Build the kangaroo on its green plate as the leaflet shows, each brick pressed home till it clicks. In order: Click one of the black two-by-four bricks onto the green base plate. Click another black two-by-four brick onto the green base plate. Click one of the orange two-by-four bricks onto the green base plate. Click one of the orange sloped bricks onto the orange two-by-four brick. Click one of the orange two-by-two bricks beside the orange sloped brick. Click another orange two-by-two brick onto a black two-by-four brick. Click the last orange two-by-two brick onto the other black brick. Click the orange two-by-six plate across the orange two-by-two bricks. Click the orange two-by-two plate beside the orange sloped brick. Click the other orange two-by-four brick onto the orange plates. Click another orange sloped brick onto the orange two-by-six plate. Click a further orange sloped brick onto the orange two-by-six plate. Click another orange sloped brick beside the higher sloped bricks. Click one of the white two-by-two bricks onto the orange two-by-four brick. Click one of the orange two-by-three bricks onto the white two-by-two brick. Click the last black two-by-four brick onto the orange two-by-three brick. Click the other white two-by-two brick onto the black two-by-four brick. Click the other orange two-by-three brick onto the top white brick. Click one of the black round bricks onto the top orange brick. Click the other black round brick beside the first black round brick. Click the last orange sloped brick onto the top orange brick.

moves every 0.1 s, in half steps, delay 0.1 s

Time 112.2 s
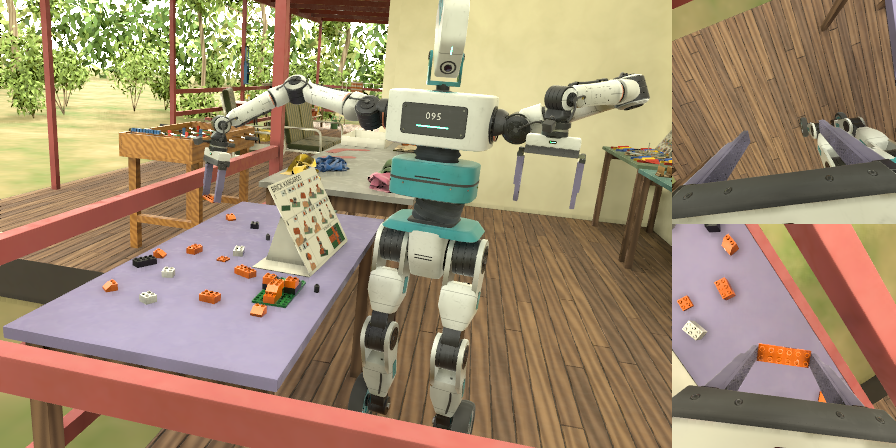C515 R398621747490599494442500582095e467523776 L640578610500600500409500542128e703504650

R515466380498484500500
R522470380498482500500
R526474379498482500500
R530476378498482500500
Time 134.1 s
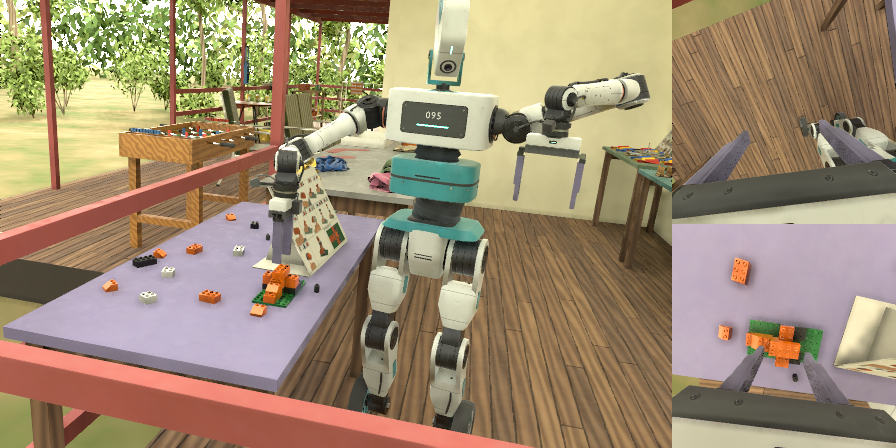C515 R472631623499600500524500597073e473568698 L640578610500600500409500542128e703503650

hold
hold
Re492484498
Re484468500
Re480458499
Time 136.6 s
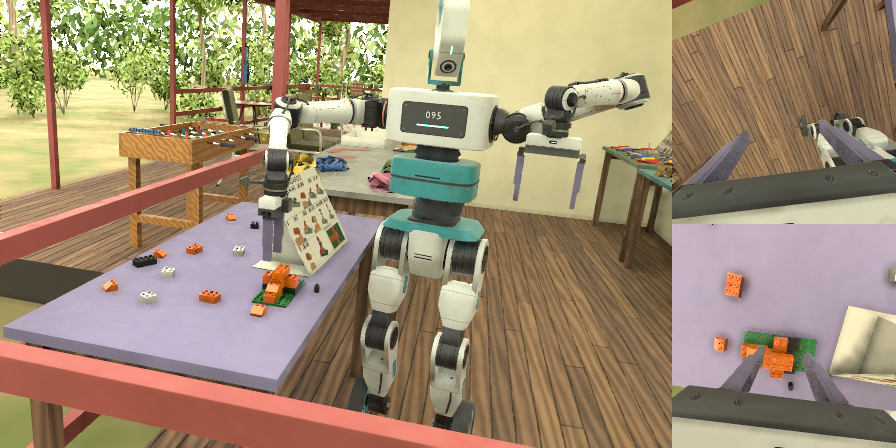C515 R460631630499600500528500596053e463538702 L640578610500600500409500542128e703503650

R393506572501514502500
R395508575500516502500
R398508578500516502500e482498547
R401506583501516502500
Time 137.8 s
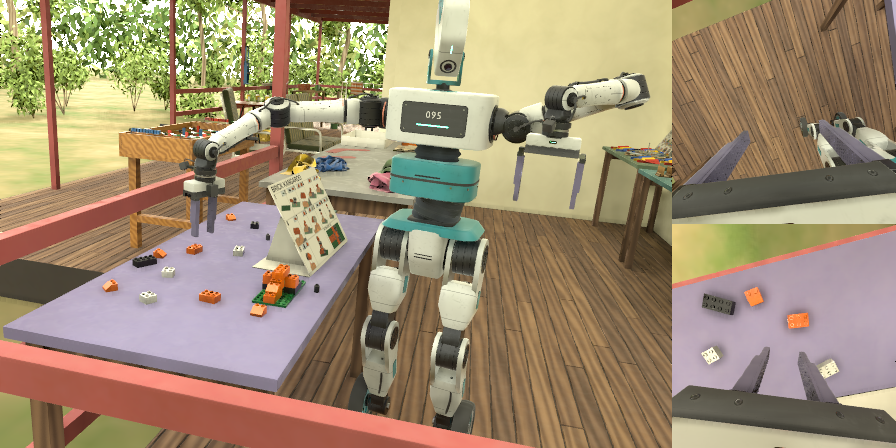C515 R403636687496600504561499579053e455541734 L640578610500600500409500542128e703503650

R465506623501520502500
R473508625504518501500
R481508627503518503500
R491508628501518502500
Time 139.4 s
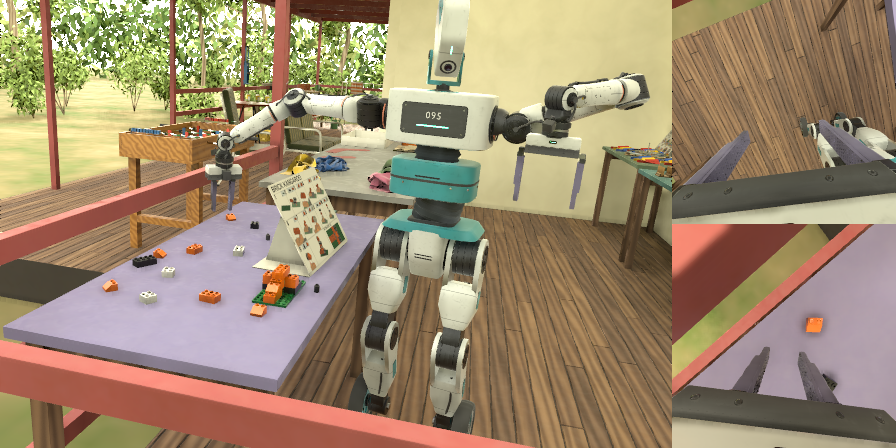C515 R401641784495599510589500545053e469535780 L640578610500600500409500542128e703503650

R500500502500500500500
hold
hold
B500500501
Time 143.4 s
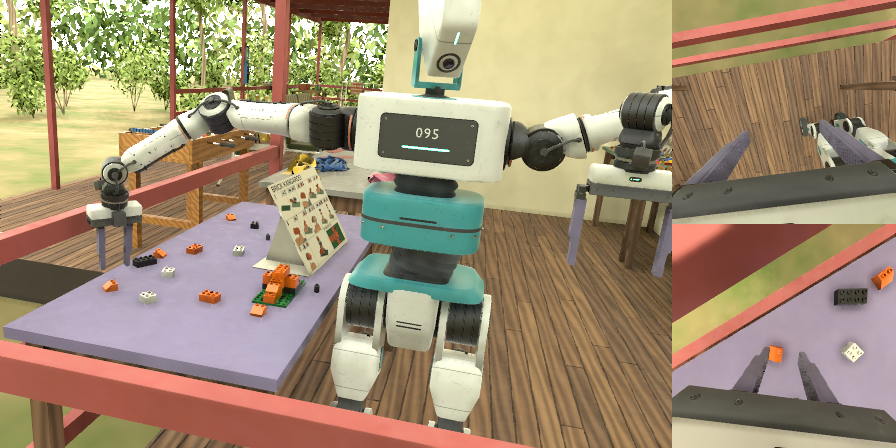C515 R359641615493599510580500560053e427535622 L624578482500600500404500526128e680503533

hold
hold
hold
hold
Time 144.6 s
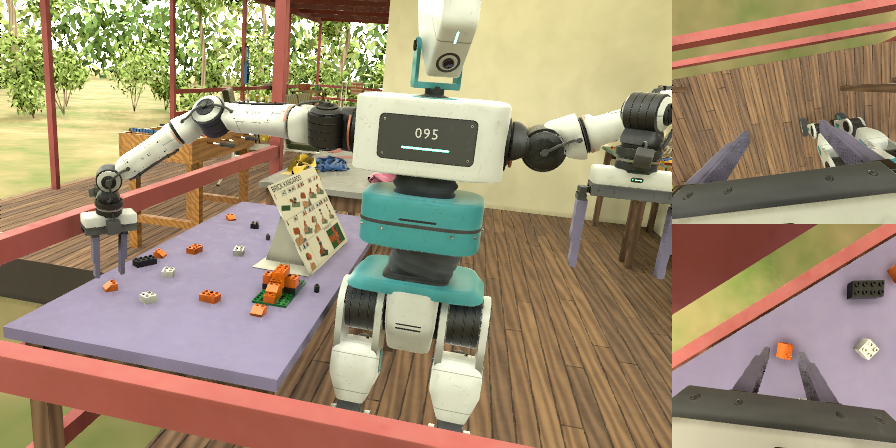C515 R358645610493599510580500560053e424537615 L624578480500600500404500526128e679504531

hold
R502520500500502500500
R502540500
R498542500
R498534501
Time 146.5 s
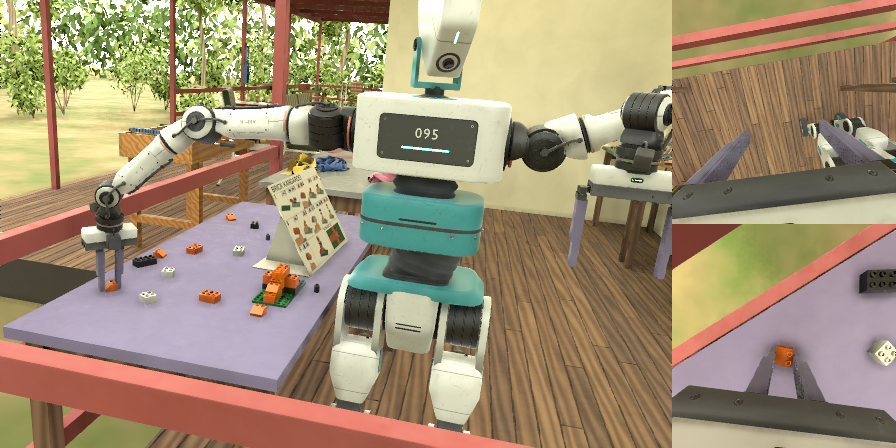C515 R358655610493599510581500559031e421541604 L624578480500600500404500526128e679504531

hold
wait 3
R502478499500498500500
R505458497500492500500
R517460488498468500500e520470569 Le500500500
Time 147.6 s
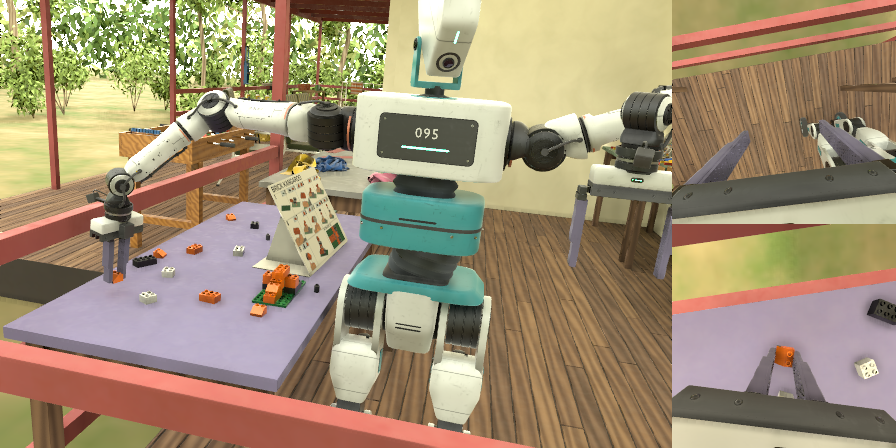C515 R365646603489599505538500592031e428533622 L624578480500600500404500526128e679503531

R532494469500422500500
R532496471500422500500
R532496473500422498500e515500524
R530496472499422498500
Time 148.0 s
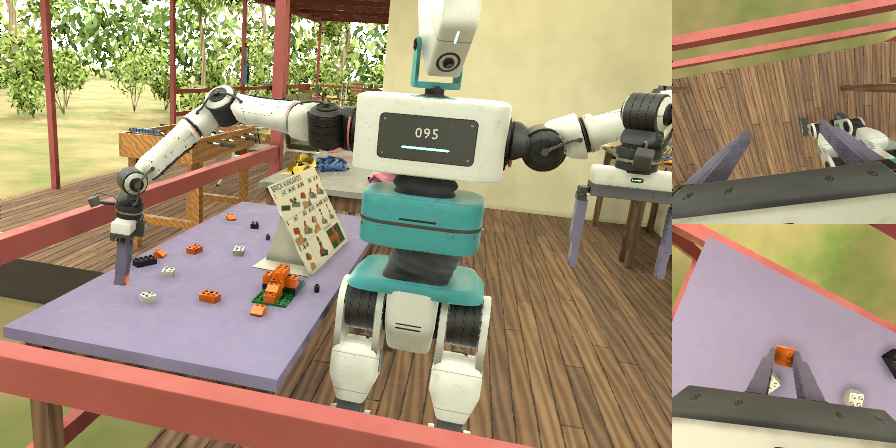C515 R372645597488599498479499598031e431531628 L624578480500600500404500526128e679503531

R530496472498420500500
R529496474500420500500
R529496474500420500500e507506512
R529496476500422498500e507512512
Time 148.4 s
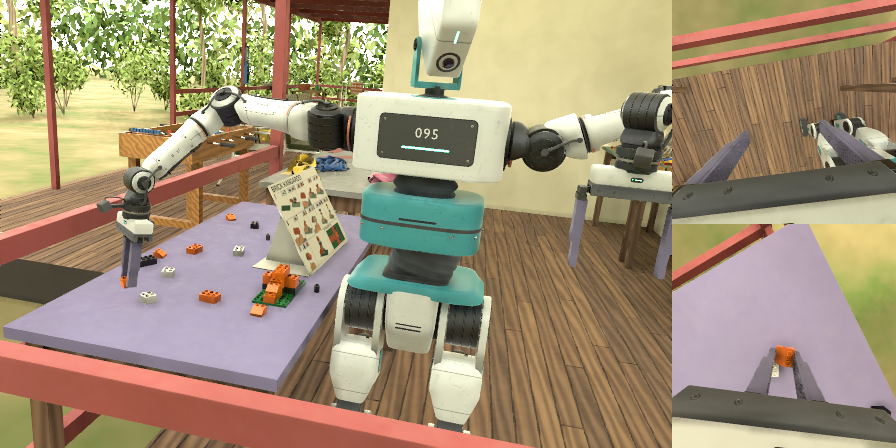C515 R377644592491599492433499574031e432531630 L624578480500600500404500526128e679503531

R529496476500422498500
R529498474500420498500
R531498475498420500500
R531496475498420500500e501506502
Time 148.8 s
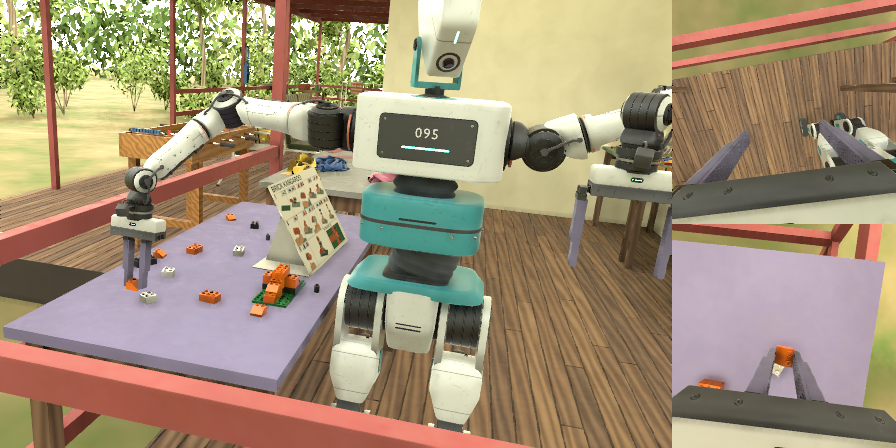C515 R384643586498599488401500516031e433532632 L624578480500600500404500526128e679503531

R530496479500420500500e500508500
R531498477500420498500e499508498
R531498475500422498500
R533498475500422500500
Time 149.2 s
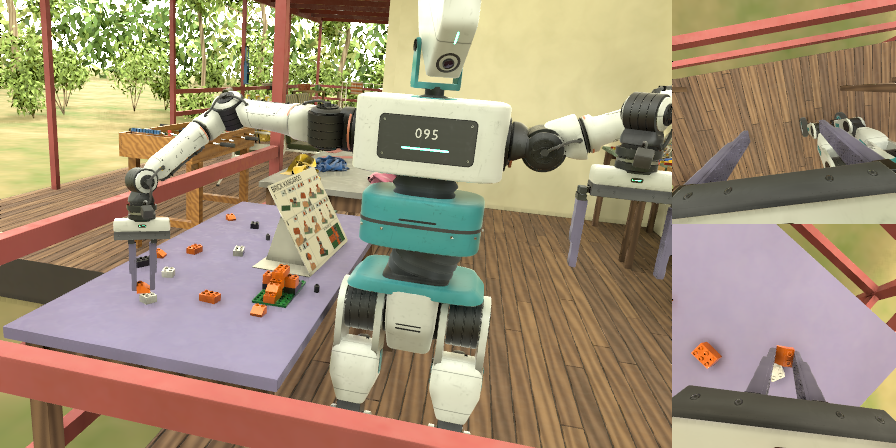C515 R390642581505599489407500464031e433534632 L624578480500600500404500526128e679504531

R533496475500420500500
R533496475500420500500
R535498474500422498500e491506487
R536498472500424500500e493508488
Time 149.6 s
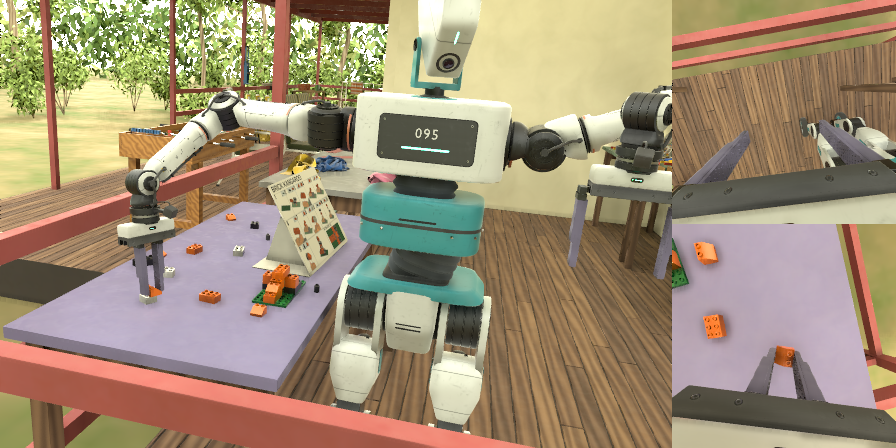C515 R399642575511599494450500413031e431534629 L624578480500600500404500526128e679504531

R536496472500428500500
R531498477500444500500
R523498481500462498500
R513500491500482498500
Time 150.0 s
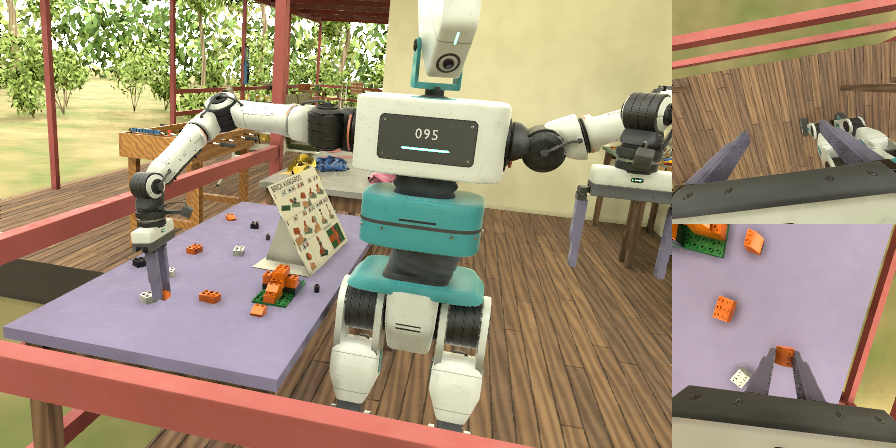C515 R405641570512599499488500401031e430535626 L624578480500600500404500526128e679504531

R505500497500494500500
hold
hold
B499500500
B494500500
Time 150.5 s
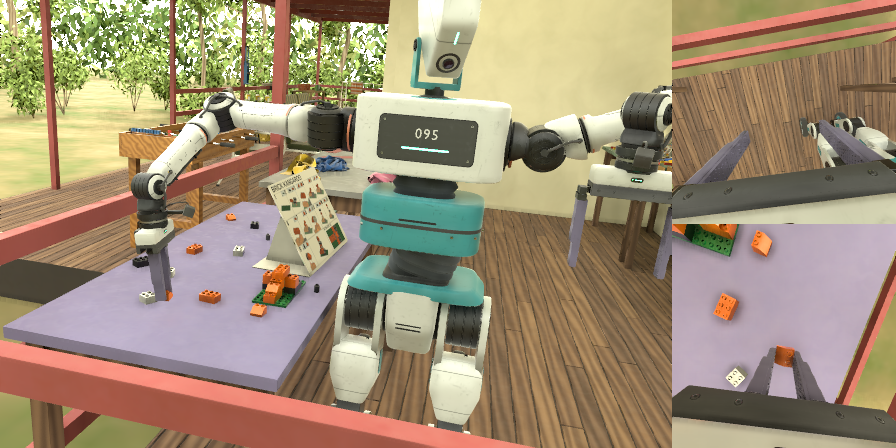C515 R406641569512599499494500400031e429534625 L624578480500600500404500526128e679504531

B484500501
B472500502
B461500503
B451500504
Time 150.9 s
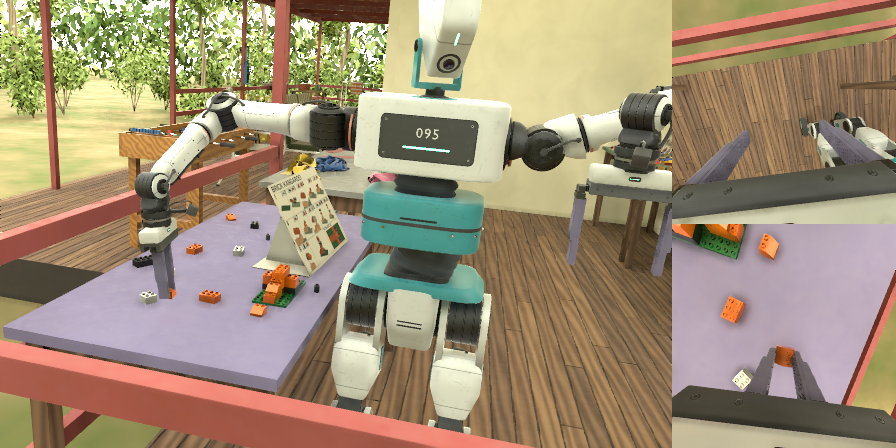C515 R408641577512599500494501400031e432534635 L626578489500600500403500526128e682504542

B444500504
B439500505
B436499505
B435499505
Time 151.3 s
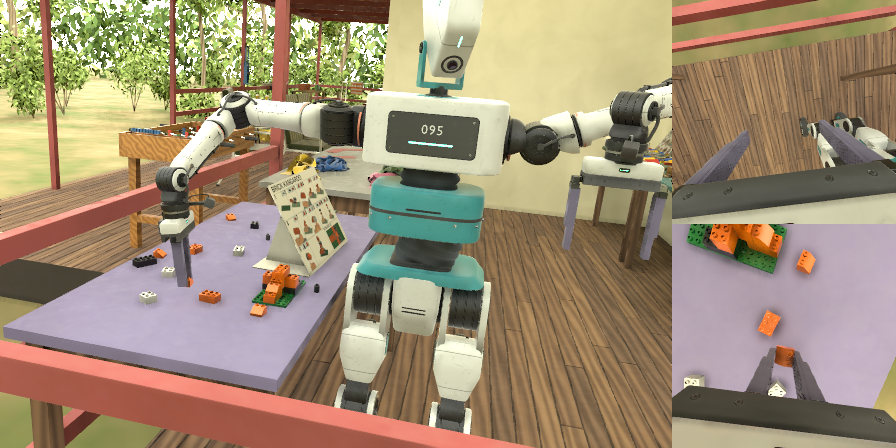C515 R414641596512599500495500400031e436534652 L633578510500600500403500525128e688504562

B436500505
B438500505
B443500504
B451500503
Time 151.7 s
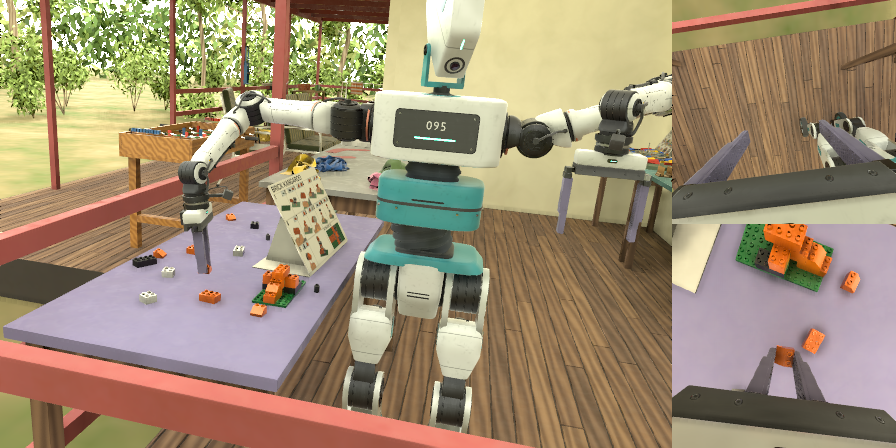C515 R421641621512599500497500400031e442534678 L642578539500600500403500523128e695504591

B460500503
B469500503
B480500502
B492500500
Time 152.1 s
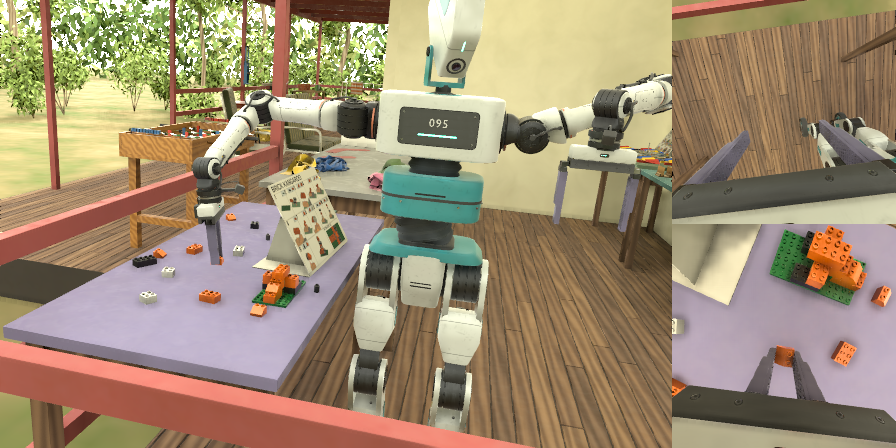C515 R425641639512599500498500400031e447534696 L647578559500600500403500522128e701504612

B499500490
B501500474
R499500504 L498500500 B500500457
R499500506 B500500447
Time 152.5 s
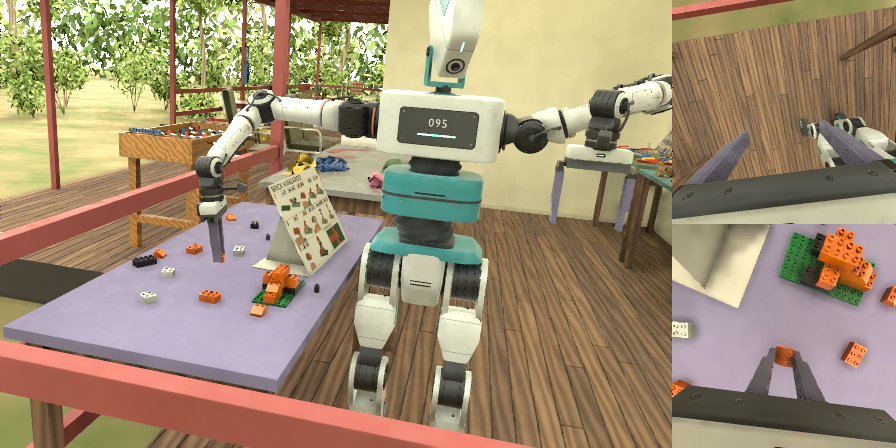C515 R425641647512599500493501400031e450534706 L642578556500600500404500527128e697504603

B499500444
B499500451
B500500465
B500500484
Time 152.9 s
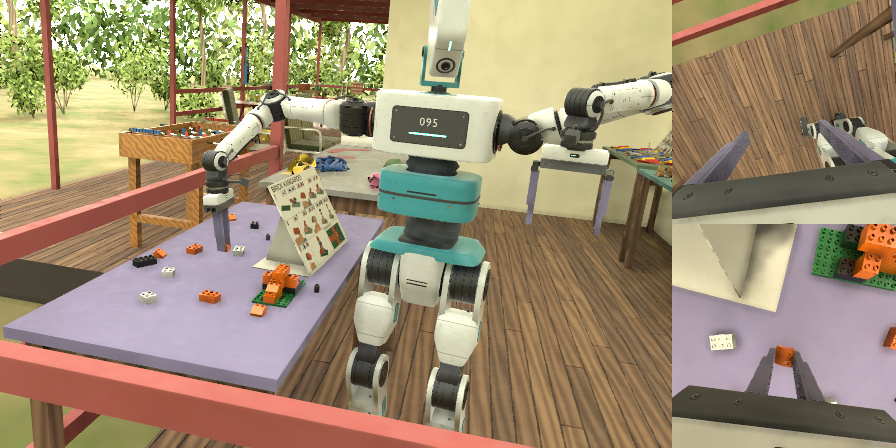C515 R424641670512599497478500402031e456534721 L626578548500600500409500541128e689503589

R501500496 L502500499
hold
hold
hold
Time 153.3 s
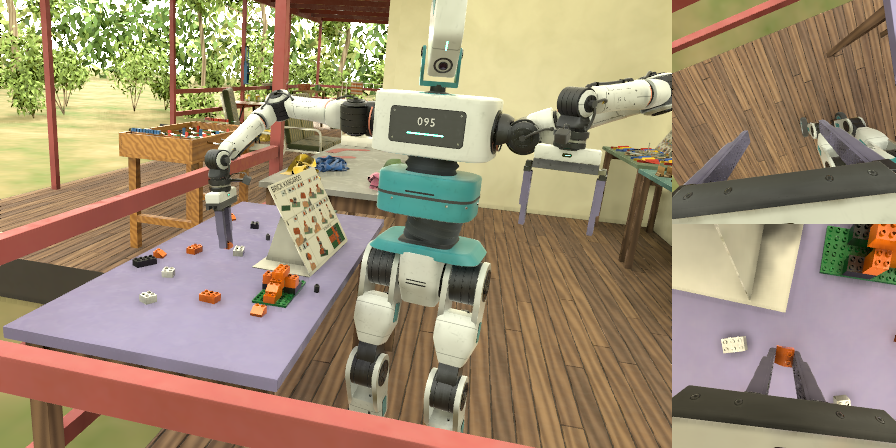C515 R425641674512599497476500403031e458534724 L624578547500600500410500543128e687504586

R502482490
R508464475
R517456447
R526456420
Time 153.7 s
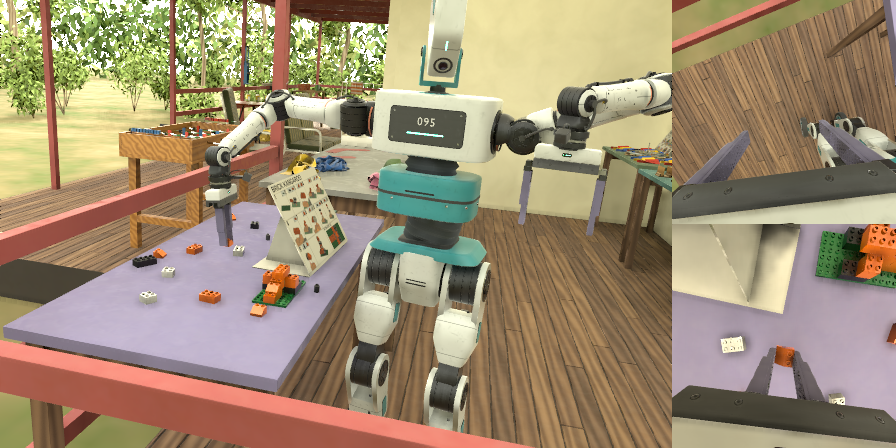C515 R426637671512599497476500403031e458534725 L624578547500600500410500543128e687504586

R539460402
R550466399
R562474402
R571482406
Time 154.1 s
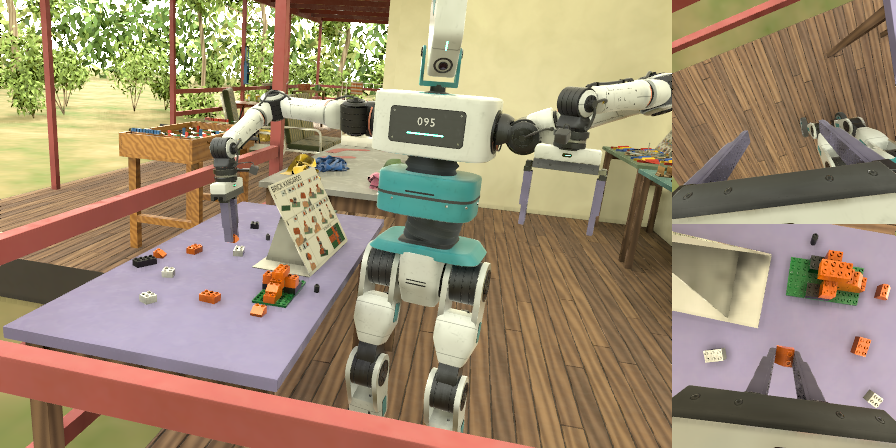C515 R434629652512599498476500403031e453535718 L624578547500600500410500543128e687504586

R583492416
R589502423
R588518435
R580532450
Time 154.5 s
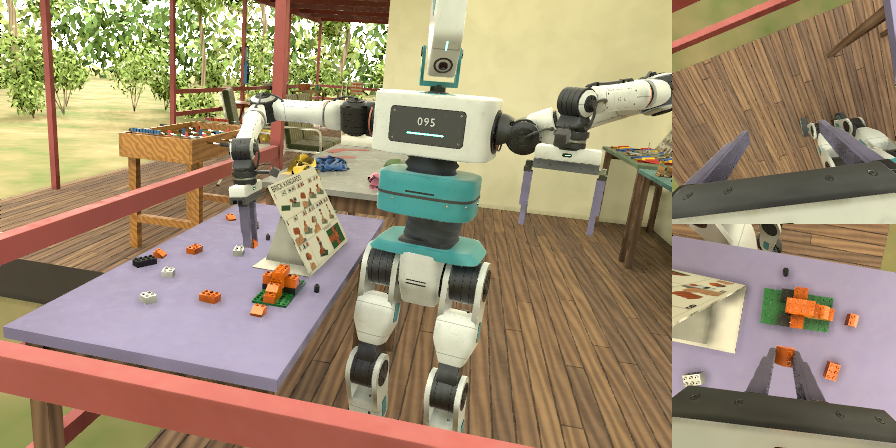C515 R451626633511599498476501403031e446537706 L624578547500600500410500543128e687504586

R553540470
R522538487
R505524497
hold
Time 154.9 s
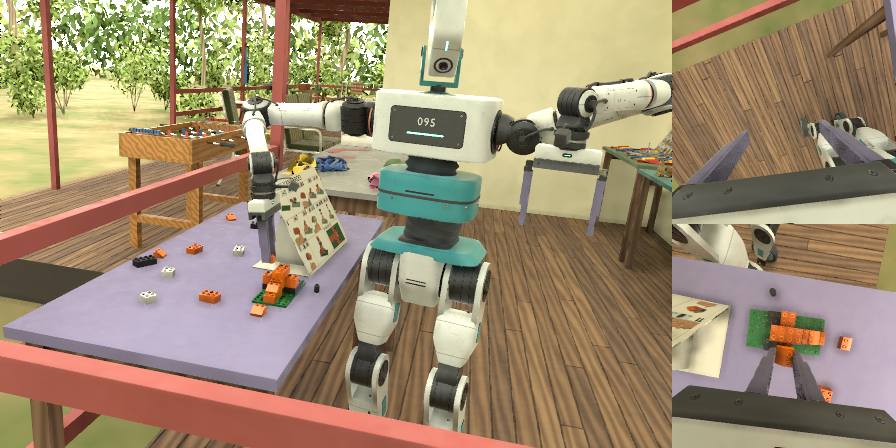C515 R463634625512599498476501403031e443540696 L624578547500600500410500543128e687504586

hold
hold
hold
hold
R500516500500498502500
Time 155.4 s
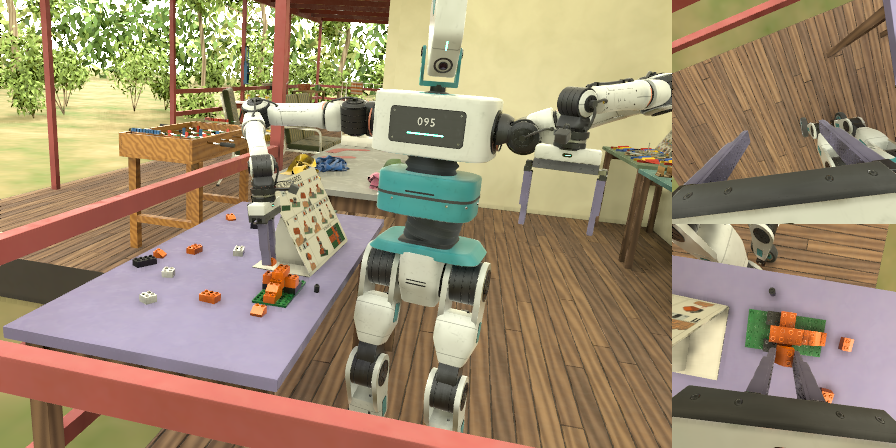C515 R463635625512599497476500403031e443540696 L624578547500600500410500543128e687504586

R500532500e495502486
R502530500e497502487
R502516499e498500493
R504508501
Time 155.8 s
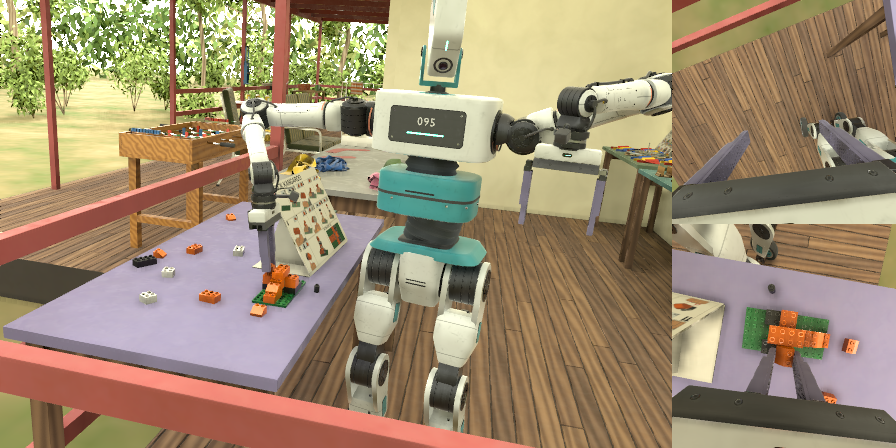C515 R463640625511599497477500403031e442541694 L624578547500600500410500543128e687504586

R502504499
R502504500
R500506500
R500510500
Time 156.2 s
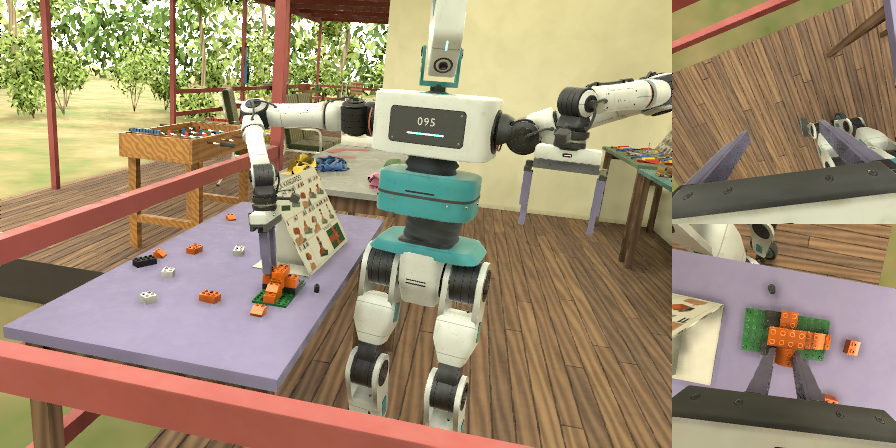C515 R464641625511599497477500403031e442541693 L624578547500600500410500543128e687504586

R498514500
R498518500
R500518500
hold
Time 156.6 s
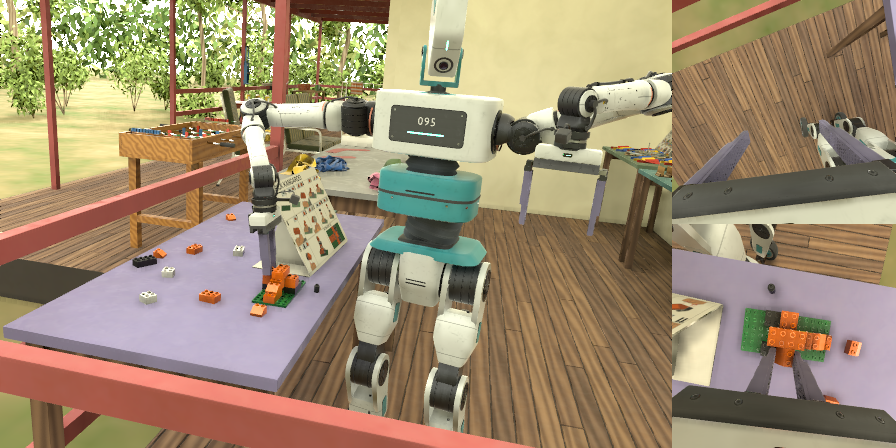C515 R464642625512599497477500403031e442541692 L624578547500600500410500543128e687504586

R500514500
R500510500
R500504500
hold
R500502500
hold
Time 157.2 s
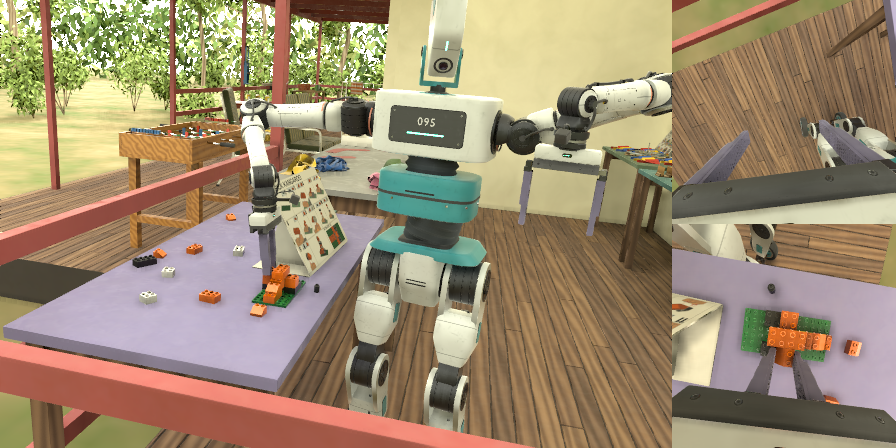C515 R464642625512599497477500403031e442541693 L624578547500600500410500543128e687504586

hold
R500502500500500502514
R500502500500500502509
hold
R498502500500500500500
hold
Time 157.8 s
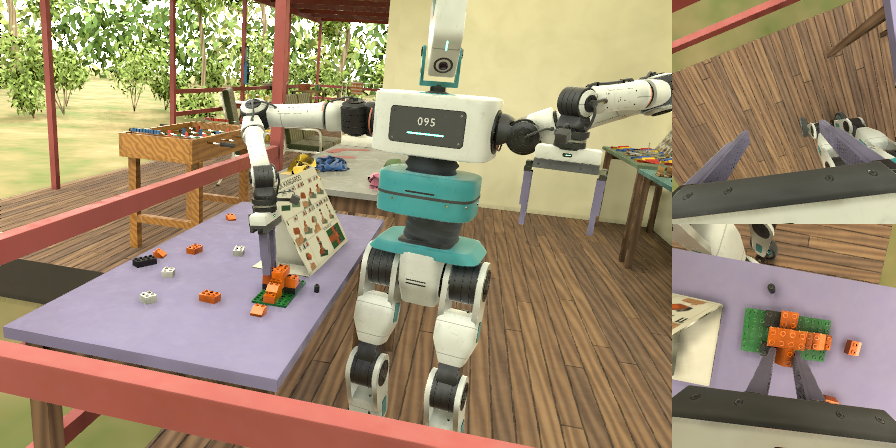C515 R464642625511599497477500403032e442541693 L624578547500600500410500543128e687504586

R500502500
R502490500
R502472500
R498456485
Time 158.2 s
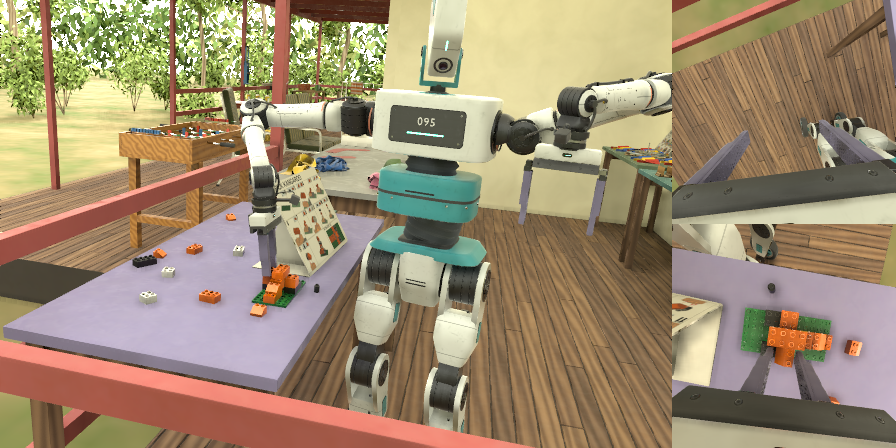C515 R464641625511599497477500403040e442540694 L624578547500600500410500543128e687504586

R498448460500502502500
R497458431501504504500
R495482406502504507500
R492504391504504509512e491508380
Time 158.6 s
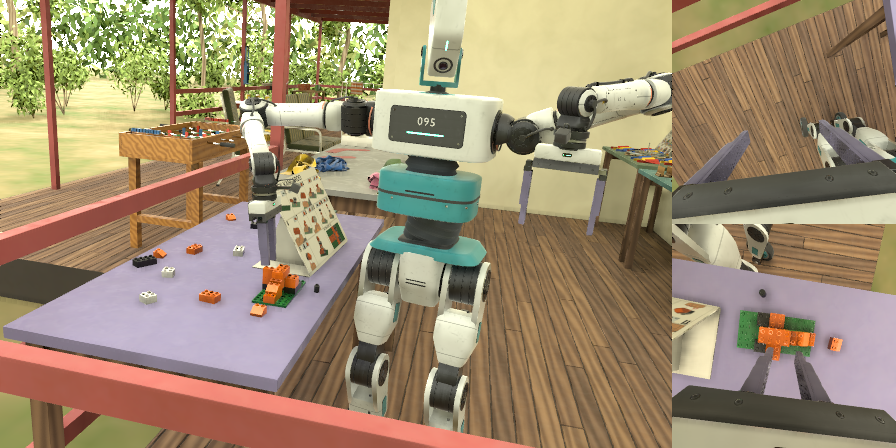C515 R463632615509600497475499403040e440541683 L624578547500600500410500543128e687504586

R493518387504506509500
R493532397502506509500
R495548414500504508500
R495554439500504506500
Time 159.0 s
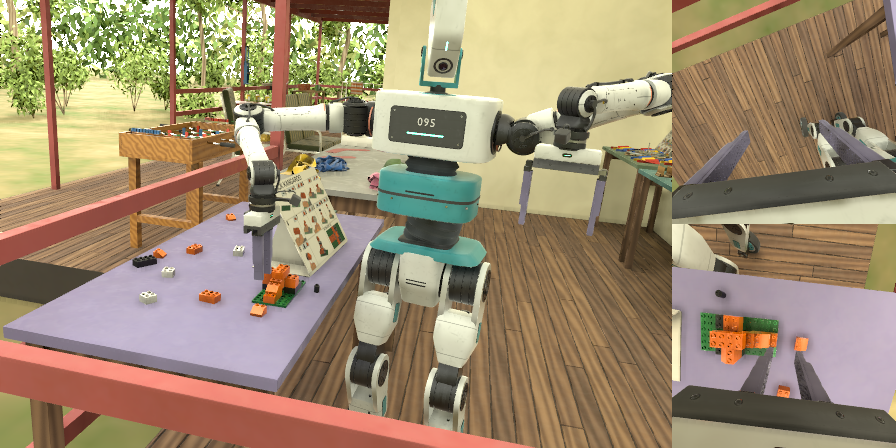C515 R462636594504600500471501404046e441543662 L624578547500600500410500543128e687504586

R497550470499502504500
R498534491
R498516500498500501500
hold
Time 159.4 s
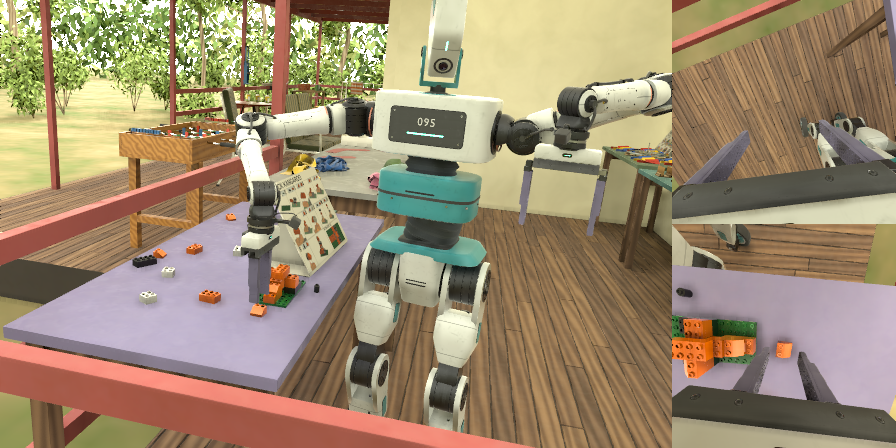C515 R461645585501600500470501405052e444548652 L624578547500600500410500543128e687504586

hold
hold
R500520500
R500540500
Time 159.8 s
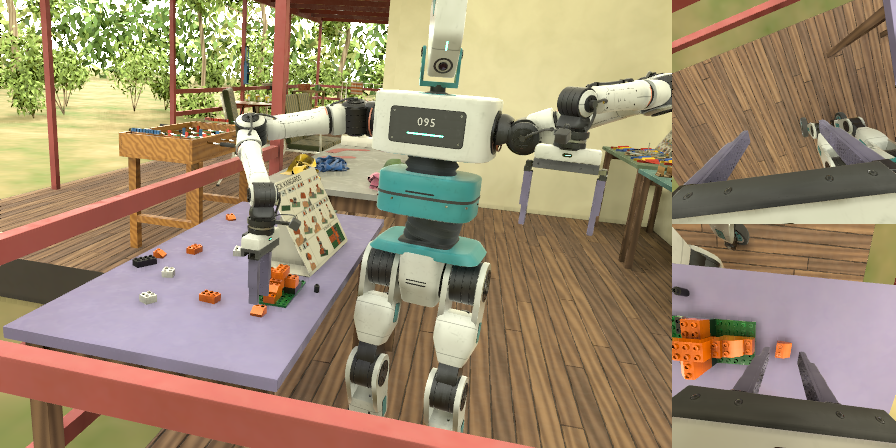C515 R461647585500600500470500405052e444549652 L624578547500600500410500543128e687504586

R500542500
R498534500
R500522500
R500514500
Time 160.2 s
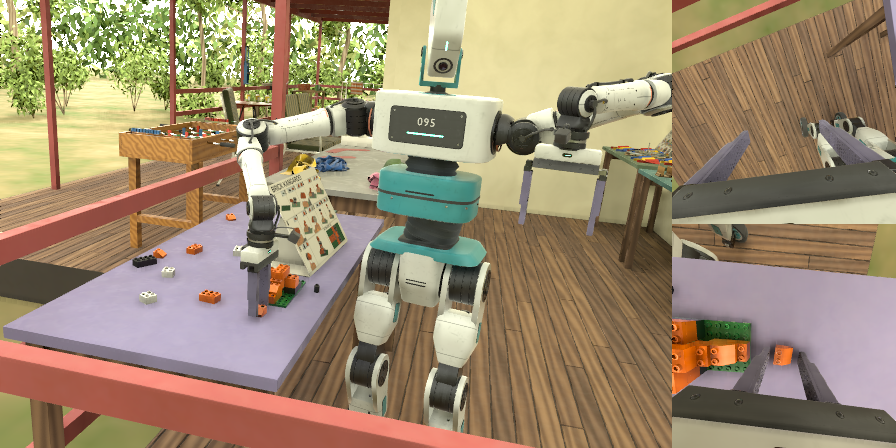C515 R461655585500600500470500405052e446553650 L624578547500600500410500543128e687504586

hold
hold
R500500500500502500460
R500500500500502500460
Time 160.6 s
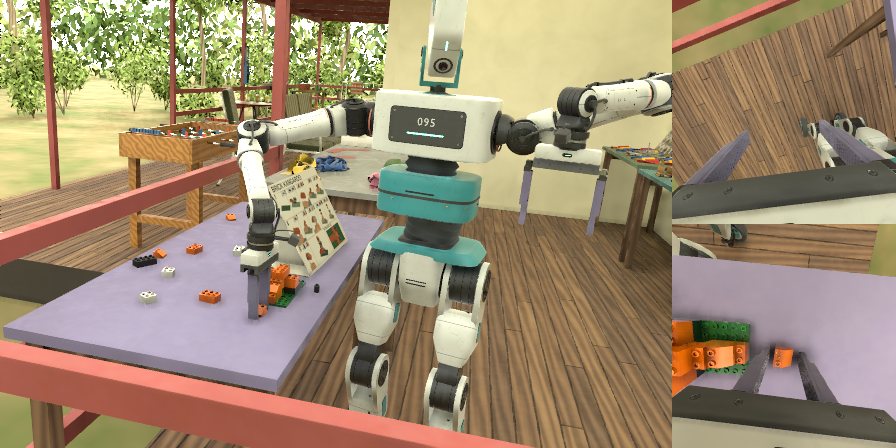C515 R461656585500600500469500405052e446553650 L624578547500600500410500543128e687504586

R500500500500500500460
hold
hold
R500500502500500500465
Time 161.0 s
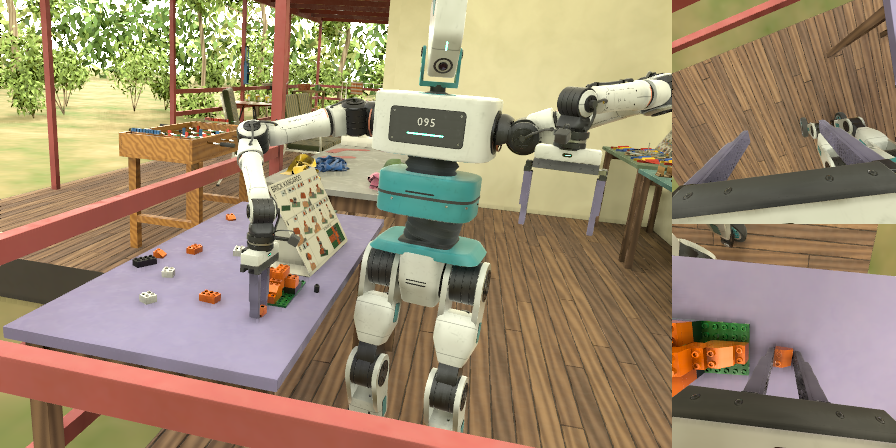C515 R461656585500600500469500405031e446553650 L624578547500600500410500543128e687504586

hold
R500500500
hold
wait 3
R500476500500502500500
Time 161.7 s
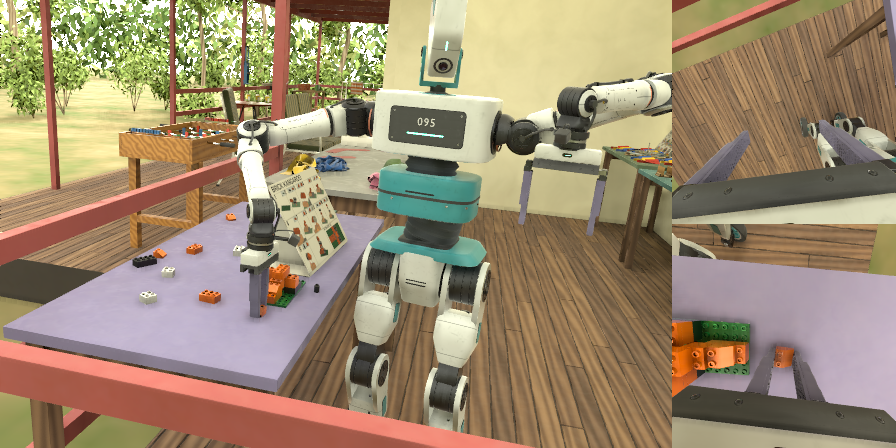C515 R461656585500600500469500405031e446553650 L624578547500600500410500543128e687504586

R501454502500508500500
R504448507500534500500
R508452516502560500500e489472520
R512460526500574500500
